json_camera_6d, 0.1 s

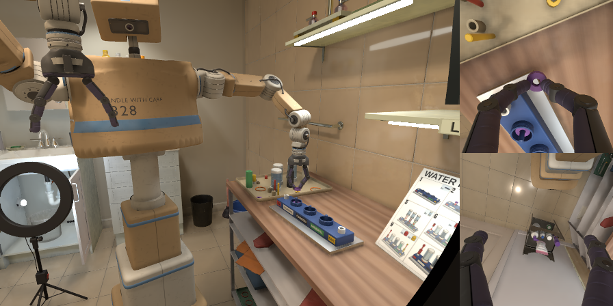R -331 -65 538, 2 98 22, 86 -13 50, 126, tips 0 -74 146, 0 74 147. L 310 149 1136, 2 98 22, 100 -2 -2, 13, tips 0 14 147, 0 -16 147. Base. Camera 1286, -2 -98 -22
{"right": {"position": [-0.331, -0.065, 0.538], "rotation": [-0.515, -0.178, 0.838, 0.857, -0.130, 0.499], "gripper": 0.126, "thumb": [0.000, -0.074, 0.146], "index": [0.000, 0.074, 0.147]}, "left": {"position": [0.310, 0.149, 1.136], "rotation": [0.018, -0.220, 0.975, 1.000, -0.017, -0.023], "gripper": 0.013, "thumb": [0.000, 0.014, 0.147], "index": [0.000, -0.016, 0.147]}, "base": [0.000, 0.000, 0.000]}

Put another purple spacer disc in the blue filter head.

{"right": {"position": [-0.331, -0.065, 0.538], "rotation": [-0.515, -0.177, 0.838, 0.857, -0.131, 0.499], "gripper": 0.126, "thumb": [0.000, -0.074, 0.146], "index": [0.000, 0.074, 0.147]}, "left": {"position": [0.315, 0.151, 1.083], "rotation": [0.018, -0.220, 0.975, 1.000, -0.015, -0.022], "gripper": 0.000, "thumb": [0.000, 0.003, 0.142], "index": [0.000, 0.001, 0.141]}, "base": [0.000, 0.000, 0.000]}
